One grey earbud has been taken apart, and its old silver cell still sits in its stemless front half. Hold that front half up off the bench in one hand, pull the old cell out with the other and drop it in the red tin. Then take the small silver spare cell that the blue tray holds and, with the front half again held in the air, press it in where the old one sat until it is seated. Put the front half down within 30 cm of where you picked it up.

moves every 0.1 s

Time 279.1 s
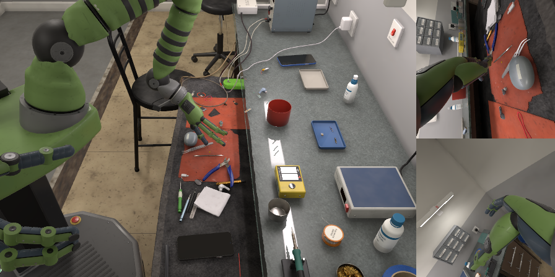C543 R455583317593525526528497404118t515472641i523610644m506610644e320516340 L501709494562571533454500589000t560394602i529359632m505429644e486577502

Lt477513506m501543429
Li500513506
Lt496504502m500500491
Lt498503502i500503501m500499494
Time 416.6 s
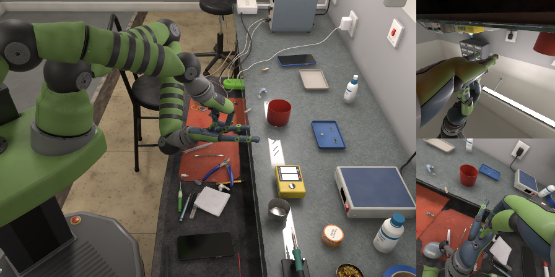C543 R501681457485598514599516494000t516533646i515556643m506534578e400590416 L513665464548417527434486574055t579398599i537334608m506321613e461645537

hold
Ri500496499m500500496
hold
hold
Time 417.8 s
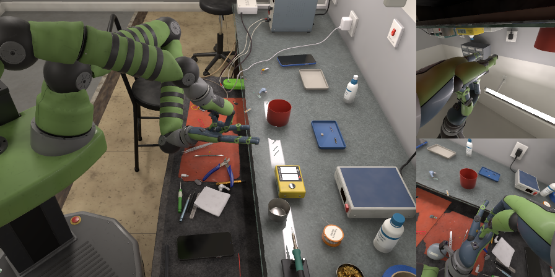C543 R501681456487597523599514496000t516533646i516555644m506534576e401586411 L512665463547414520434480573055t578398600i537334608m506321613e461643537

R497502492521500496500 L497496489521500496500
R497502492522500496500 L497497489522500496500
R497503492523500496500 L497498488523500496500
R498502491522500496500 L497498488522500496500
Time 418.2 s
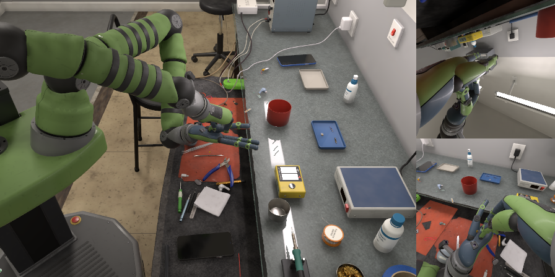C543 R501681455491590543599511498000t516533646i516555644m506534576e404583394 L512664458543410499433467567055t578398600i537334608m506321613e463636536

R498503491522501496500 L497499488521500496500
R498501491520501496500 L497499490519500496500
R498500492518500497500 L497500491517500497500
R498498492515500497500 L497500493514500497500
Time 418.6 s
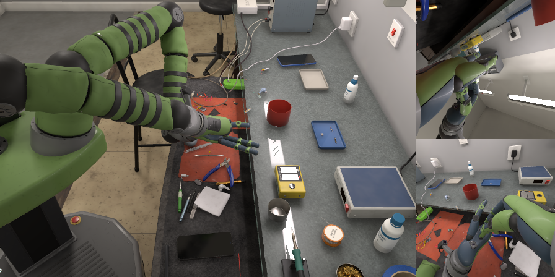C543 R501682453495579562600507500000t516533646i516555644m506534576e409588374 L511664454539410480431457558055t578398600i537334608m506321613e464629535

R498496493512500498500 L498500495511500498500
R498492492
R497489492 L498499498504500499500
R497486490502500500500
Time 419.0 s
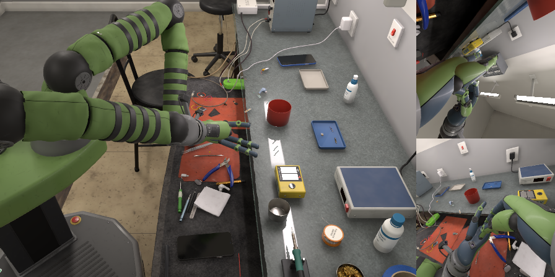C543 R501680451497572569600505500000t516533646i516555644m506534576e411592362 L511664452538412471430453554055t578398600i537334608m506321613e465626535

R497485489t500503500
R498487489 L499499500
R498489491
hold
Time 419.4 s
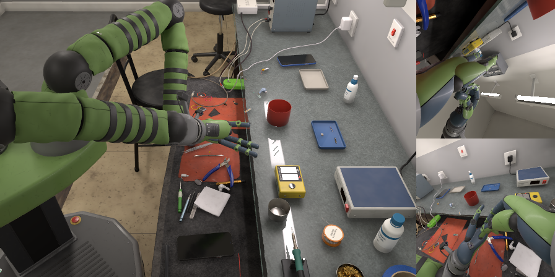C543 R500676448497572570600505500000t517534646i516555644m506534576e409590359 L510664452537412471430453554055t578398600i537334608m506321613e465626535

R498496497
hold
hold
hold
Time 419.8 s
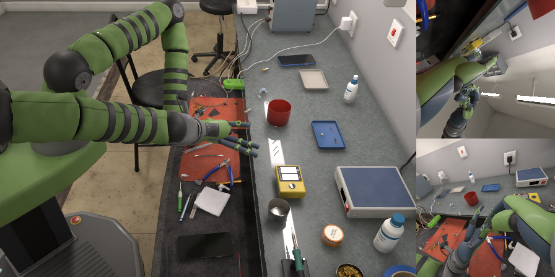C543 R500675447496572570600505500000t517534646i516555644m506534576e409589358 L511664452537412471430453554055t578398600i537334608m506321613e465626535

hold
L502498502
L506497505e497497502
L513494510
L519492514
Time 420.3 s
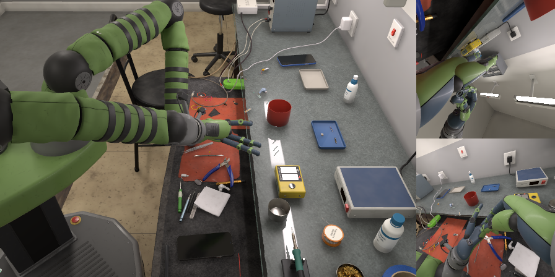C543 R500675447496572570600505500000t517534646i516555644m506534576e409589358 L513664453537412471430453554055t578398600i537334608m506321613e464625535

L527488520500499500500
L532484524500497500500
L536479526500494500500
L537474526500490500500
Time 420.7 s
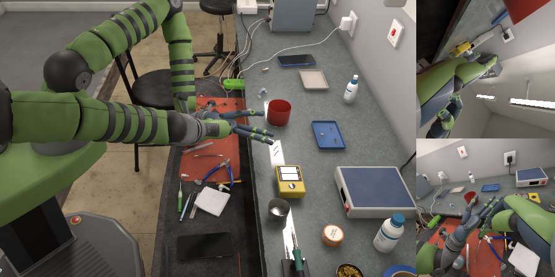C543 R500675447496572570600505500000t517534646i516555644m506534576e409589358 L523659460538412472428453551055t578398600i537334608m506321613e464618534

R496503502501501499500 L536471526500487500500
R494508503503503499500 L536470525500485500500
R489516505505505498500 L536473526499484500500
R487521507508507498500 L538477527499484500500
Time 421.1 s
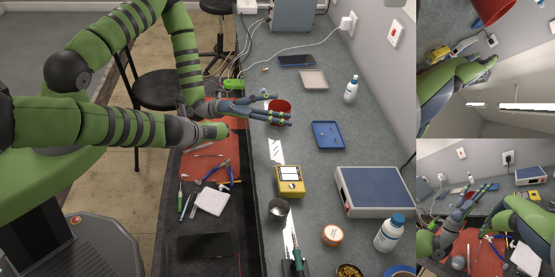C543 R499678448499570572600504497000t517534646i516555644m506534576e409591357 L535651468542412478421453540055t578398600i537334608m506321613e463610533

R484525508509508497500 L540483528499484500500
R483526509510508497500 L541489530499485501500
R482527509510508497500 L542494530500486501500
R482527509510509497500 L543498530500487501500
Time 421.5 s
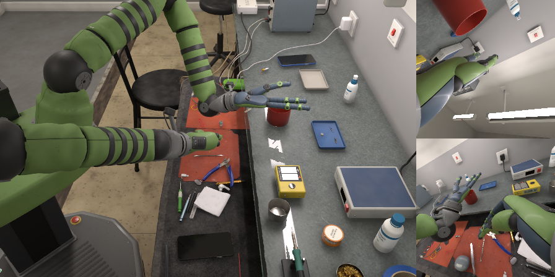C543 R495686452508562578599501489000t517534646i516555644m506534576e412600350 L549648478545412485416453527055t578398600i537334608m506321613e464609532

R482527509510509497500e508546482 L543500530500488500500
R483526509510509497500e507547484 L542502529499489500500
R485523508508507498500e506543488 L537504527499491500500
R488518507507506498500 L531506522
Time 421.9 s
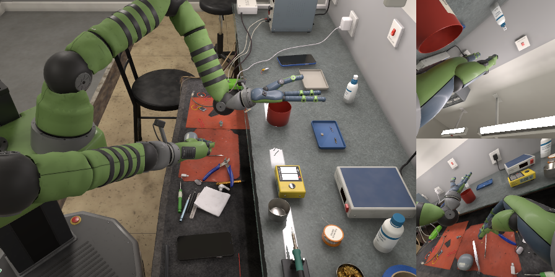C543 R491694455517554583598500480000t517534646i516555644m506534576e414613345 L562649487546412490413453518055t578398600i537334608m506321613e466612531

R490513505505504499500 L523506517
R492509504504503499500 L516506513
L509504508
hold
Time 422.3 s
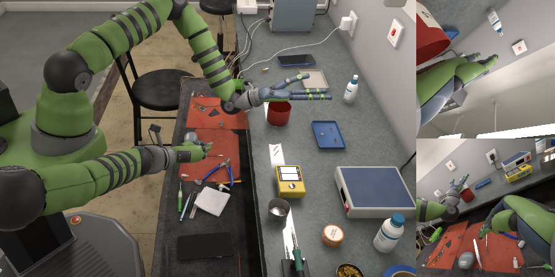C543 R489697456520550584597500477000t517534646i516555644m506534576e415620343 L568651491546412491413453516055t578398600i537334608m506321613e468615530

hold
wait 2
L498499498503500499500
L498500496507500499500
L498502494513500498500
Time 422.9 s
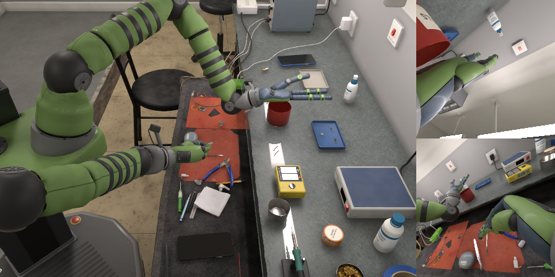C543 R489697456520550584597500477000t517534646i516555644m506534576e415621343 L568651490546412489413453515055t578398600i537334608m506321613e468616530

L497503491518500497500
L497504490521500496500
L497503489522500496500
L497503490522500496500
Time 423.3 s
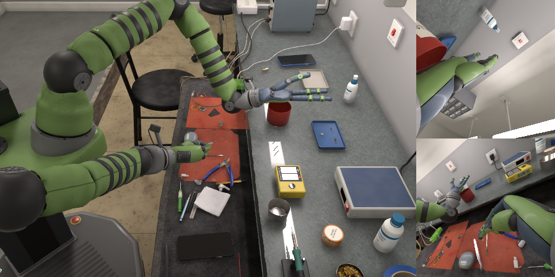C543 R489697456520550584597500477000t517534646i516555644m506534576e415621343 L567653487543414472411454506055t578398600i537334608m506321613e470614529

L496503489522500496500
L496503489522500496500
L496503489523500496500
L497503490523500496500
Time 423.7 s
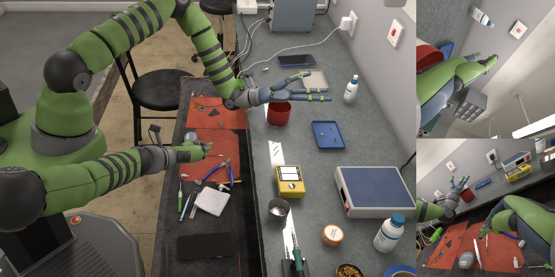C543 R489697456520550584597500477000t517534646i516555644m506534576e415621343 L566655482539421452410458496055t578398600i537334608m506321613e471612527

L497504490523500496500
L497505490522500496500
L497505490522500496500
L497505491522500496500
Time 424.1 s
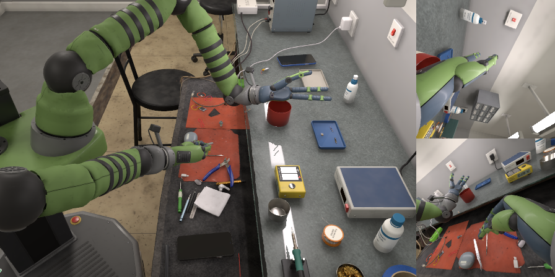C543 R489697456520550584597500477000t517534646i516555644m506534576e415621343 L566657478537432437408463487055t578398600i537334608m506321613e472608525

L497506492522500496500
L497507493522500496500
L497507493523500496500
L497508493523500496500
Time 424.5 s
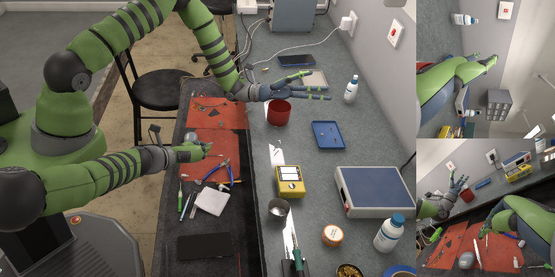C543 R489697456520550584597500477000t517534646i516555644m506534576e415621343 L565660475534449421406472478055t578398600i537334608m506321613e472605523

L497508493523500496500
L498509494522500496500
L498510495522500496500
L498510496522501496500
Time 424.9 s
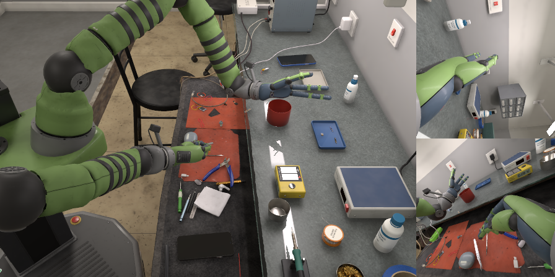C543 R489697456520550584597500477000t517534646i516555644m506534576e415621343 L564665472532468411405482473055t578398600i537334608m506321613e473601521

L498509496523501496500
L498510497523500496500
L498509497523500496500
L498510498522500496500e499490495
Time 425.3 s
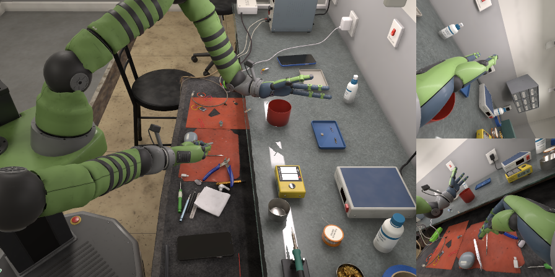C543 R489697456520550584597500477000t517534646i516555644m506534576e415621343 L564669471531489405405493470055t578398600i537334608m506321613e473597518

L498510499522500496500
L498510500522500496500
L499510501523500496500
L499511501523500496500
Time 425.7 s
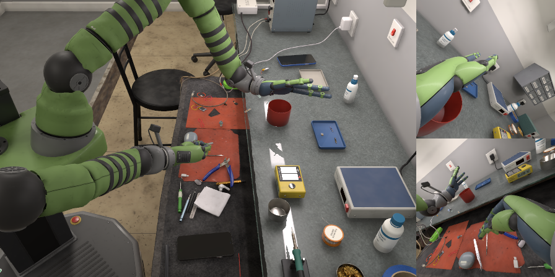C543 R489697456520550584597500477000t517534646i516555644m506534576e415621343 L564674471530510405405505470055t578398600i537334608m506321613e472593517

L499511502523500496500
L499511501522500496500
L498511501522500496500
L499509501519501496500
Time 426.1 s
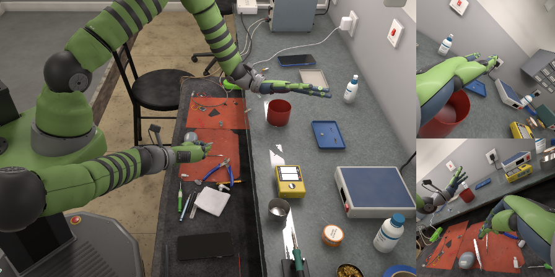C543 R489697456520550584597500477000t517534646i516555644m506534576e415621343 L564679471531528409405515472055t578398600i537334608m506321613e473589514

L499507501516500497500
L499505501511500498500
L499503501508500499500
hold
